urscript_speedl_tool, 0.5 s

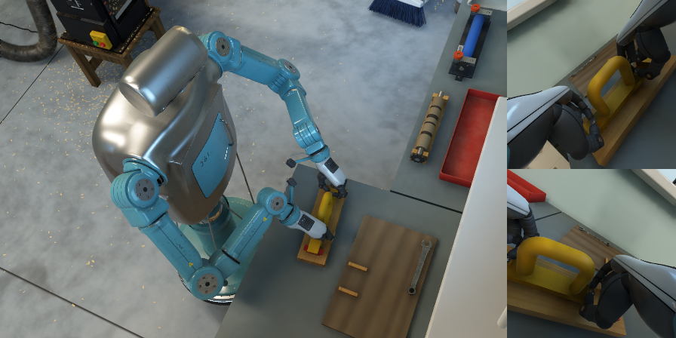R -37 1442 640, 13 98 12, 80 -4 -59, 4, tips 18 32 106, 18 60 108, 6 43 63. L 11 1442 773, -9 98 -15, -80 2 60, 5, tips 18 -32 106, 18 -60 108, 7 -44 65. Base. Camera 1473, -14 84 52, 99 16 0

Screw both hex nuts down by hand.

speedl(in_tool([0.002, -0.001, -0.001, 0.29, 0.06, -1.59]), a=5) # right
rq_move(231) # right
set_thumb([0.000, -0.004, -0.003]) # right
set_index([-0.002, 0.005, 0.000]) # right
set_middle([0.000, 0.000, 0.004]) # right
speedl(in_tool([-0.002, 0.002, -0.002, 0.29, -0.05, -1.59]), a=5) # left
rq_move(232) # left
set_thumb([0.000, 0.000, 0.000]) # left
set_index([-0.002, -0.005, 0.000]) # left
set_middle([0.000, 0.000, 0.012]) # left
set_base([0.000, 0.000, 0.000])
